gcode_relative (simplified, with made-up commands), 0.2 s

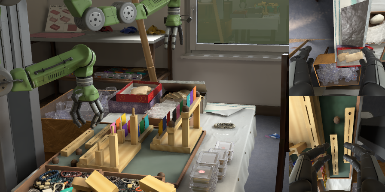R 245 -11 100, 0 1 -100, -100 -3 0, 36, tips 18 -26 147, 18 26 147, -18 26 147, -18 -26 146. L 383 668 294, 0 0 -100, 0 -100 0, 126, tips 18 74 147, 18 -74 147, -18 -74 147, -18 74 147. Base. Camera 980 -1340 621, -34 90 -27, 94 35 -3

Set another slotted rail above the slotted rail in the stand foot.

T1 G91 G1 X-29.8 Y-3.5 Z-31.9 A-0.8 B-0.3 C0.5 S36.4
